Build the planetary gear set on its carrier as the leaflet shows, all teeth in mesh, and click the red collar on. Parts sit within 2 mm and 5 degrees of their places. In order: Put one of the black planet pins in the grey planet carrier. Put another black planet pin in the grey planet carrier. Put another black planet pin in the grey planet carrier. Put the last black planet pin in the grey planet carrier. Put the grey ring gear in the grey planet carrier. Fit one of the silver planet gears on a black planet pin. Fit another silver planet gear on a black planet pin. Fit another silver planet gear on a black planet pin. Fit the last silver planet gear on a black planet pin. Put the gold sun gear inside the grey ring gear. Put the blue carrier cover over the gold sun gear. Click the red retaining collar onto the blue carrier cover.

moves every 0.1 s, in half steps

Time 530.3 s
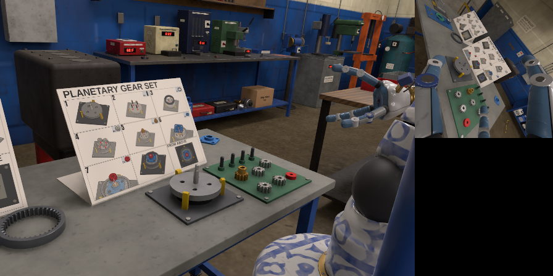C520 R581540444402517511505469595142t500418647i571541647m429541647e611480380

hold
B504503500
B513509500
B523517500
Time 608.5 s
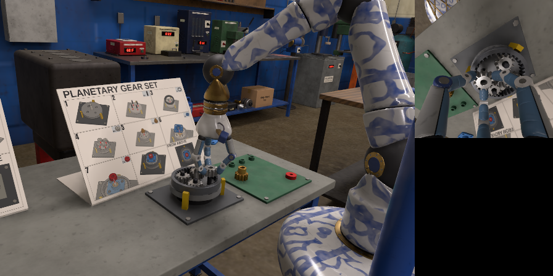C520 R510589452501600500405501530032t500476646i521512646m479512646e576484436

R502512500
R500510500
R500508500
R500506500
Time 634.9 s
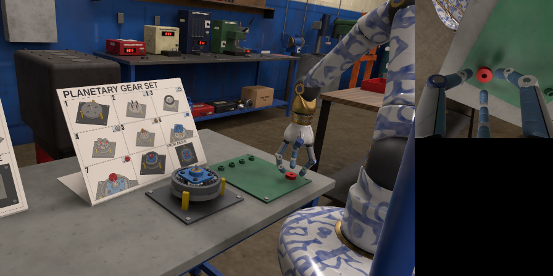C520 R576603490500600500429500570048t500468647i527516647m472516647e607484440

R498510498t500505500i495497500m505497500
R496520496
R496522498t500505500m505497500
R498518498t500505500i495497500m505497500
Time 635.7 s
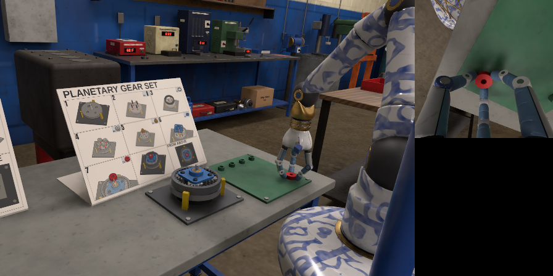C520 R575607489500600500429500570030t500477647i520512647m480512647e607486442

Rt500522489i472484482m527484482
R500498500t500530482i464479472m536479472
R496488500t500529483m535480474
R486476495i467480474
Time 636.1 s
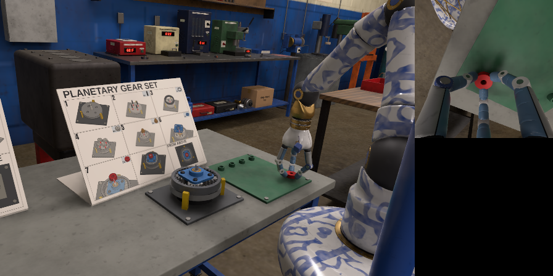C520 R575606489500600500429500570026t500479646i517511646m481510646e607486442

R460466480
R433462465
R412462457
R402464452
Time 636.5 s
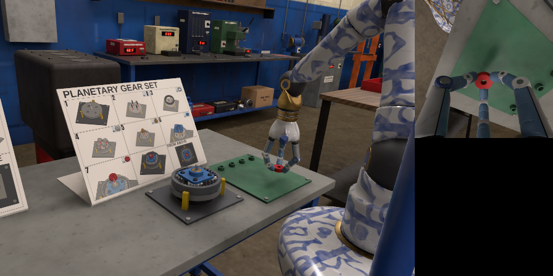C520 R563599483500600500429500570026t500479646i518511646m481510646e601482436

R399464450e462490482
R399466448e465494488
R397468449e463498492
R397468449e460500498
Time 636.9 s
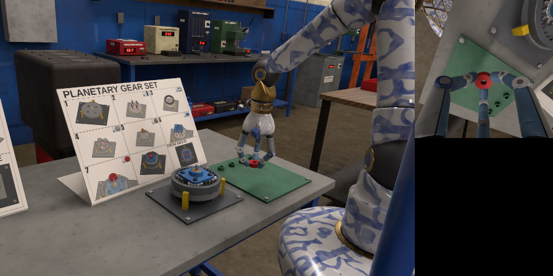C520 R539591471500600500429500570026t500479646i518511646m481510646e592480433

R397468449e460502502
R401468448e459506506
R401470448
R399470450
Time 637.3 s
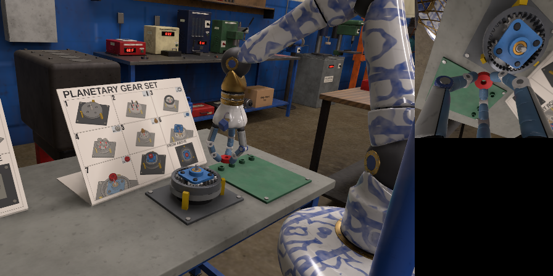C520 R518585461500600500429500570026t500479646i518511646m481510646e584481433

R402476452
R414484457
R439498470
R464508482
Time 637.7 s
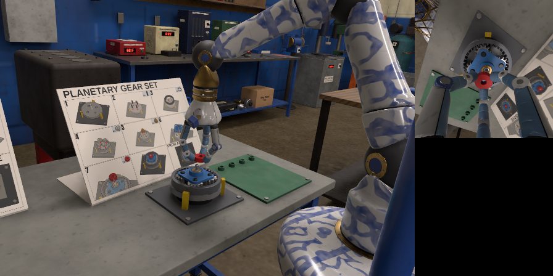C520 R502583453500600500429500570026t500479646i518511646m481510646e573484436

R487508493
R496502498500500500500
hold
hold
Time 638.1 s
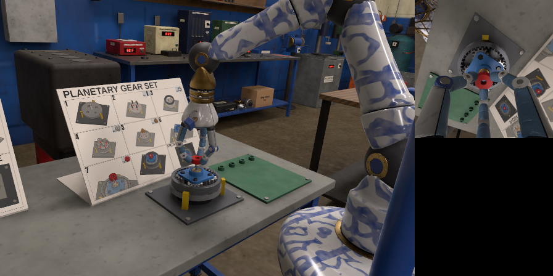C520 R501583453500600500429500570026t500479646i518511646m481510646e572485436

hold
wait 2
R500504500
R500510500
R500512500
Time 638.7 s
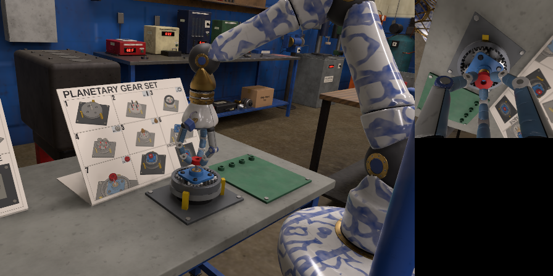C520 R501584453500600500429500570026t500479646i518511646m481510646e571485437

R500512500
R500512500
R500514500
R500514500i467479474m535482474
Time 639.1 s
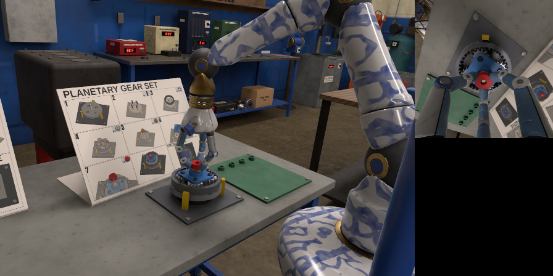C520 R501587453500600500429500570026t500479646i518511646m481510646e570486438

R500514500
R502514500
R502514500
R500518500
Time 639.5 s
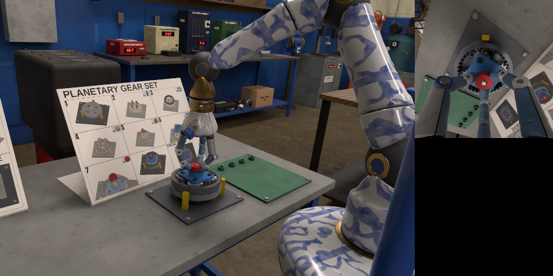C520 R501589453500600500429500570026t500479645i518511646m482511645e570486438

R500522500
R500522502t500527484i466480474m534480474
R500522502498500498500
R500524500
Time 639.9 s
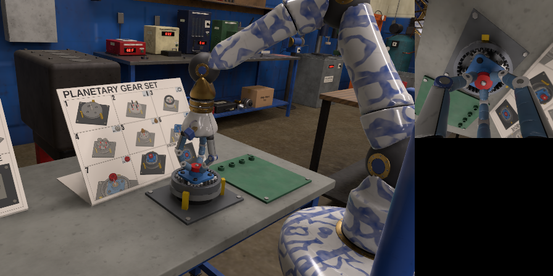C520 R501589453500600501429499570026t500479645i518510645m482510645e570487438

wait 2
R502522500
R502516500
R502510500
R500500500
